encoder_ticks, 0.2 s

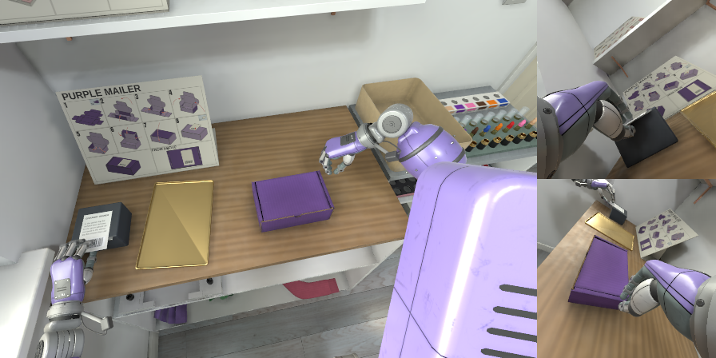R joints 108 37 -56 77 93 -79 -35, 612 -134 924, 0 0 -100, 36 93 0, 4, tips 15 37 125, 21 56 125, 4 56 126, -12 57 122. L joints 9 63 20 83 17 22 48, 540 553 879, 85 -2 -53, -53 1 -85, 14, tips 15 -32 125, 21 -61 126, 4 -60 126, -13 -63 121. Torso joints 320. Base. Camera 198 154 1548, 56 -13 -82, -22 -98 0
3275,2470,1410,2919,3102,1145,1650,4,15,37,125,21,56,125,4,56,126,-12,57,122,2153,2762,2271,2996,2244,2299,2596,14,15,-32,125,21,-61,126,4,-60,126,-13,-63,121,320,0,0,2048

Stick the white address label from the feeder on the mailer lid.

3275,2470,1410,2919,3102,1145,1650,4,15,37,125,21,57,125,4,56,125,-12,57,122,2165,2764,2261,2993,2244,2295,2595,4,15,-37,125,21,-54,126,4,-54,126,-13,-58,121,320,0,0,2048
